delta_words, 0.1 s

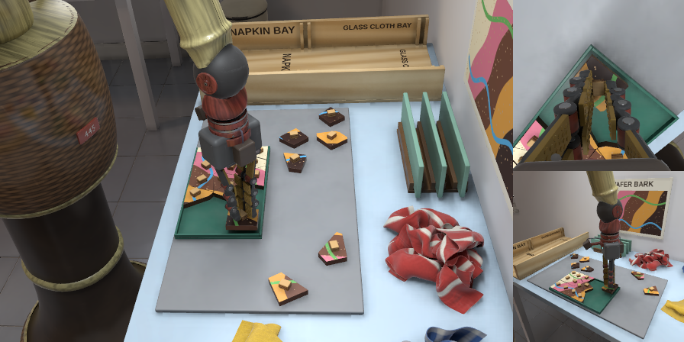R -90 707 757, 0 100 0, -79 0 -61, 13. Camera 768, -6 64 77, 100 9 0

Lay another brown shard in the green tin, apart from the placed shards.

R down 5 close 2
